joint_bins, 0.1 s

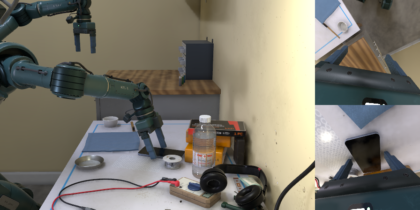R joints 9 91 -25 103 67 -71 84, 384 -557 16, 15 -31 -94, 90 43 0, 94. L joints 126 5 -104 63 -53 98 -124, 481 -1 317, 0 0 -100, 0 100 0, 110. Torso joints 277. Camera -403 -1336 456, 69 68 -25, 70 -71 -1

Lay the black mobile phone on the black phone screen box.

128 127 129 128 127 126 129 140 128 128 128 128 128 128 128 255 128
